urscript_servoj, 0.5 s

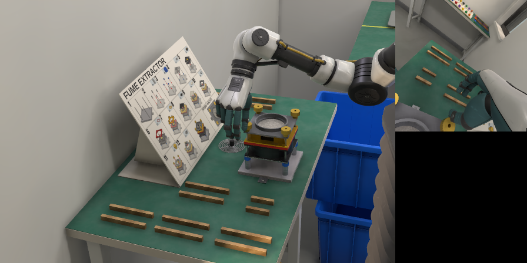R joints 20 27 98 65 -98 -55, 466 -268 158, 1 4 -100, 33 94 4, 36, tips 20 23 124, 23 74 125, 6 74 125, -10 40 66, -21 39 60. Torso joints 438. Base. Camera 374 991 893, 14 -85 -50, -99 -12 -6
servoj([0.3561, 0.4760, 1.7119, 1.1264, -1.7033, -0.9612])
rq_move(159)
set_thumb([0.020, 0.023, 0.124])
set_index([0.023, 0.074, 0.125])
set_middle([0.006, 0.074, 0.125])
set_ring([-0.010, 0.040, 0.066])
set_little([-0.021, 0.039, 0.060])
set_torso([0.438])
set_base([0.000, 0.000, 0.0000])

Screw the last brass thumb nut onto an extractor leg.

servoj([0.3756, 0.5509, 1.6469, 1.2384, -1.7591, -1.1064])
rq_move(143)
set_thumb([0.012, 0.016, 0.124])
set_middle([0.006, 0.075, 0.125])
set_base([0.000, 0.000, -0.0003])
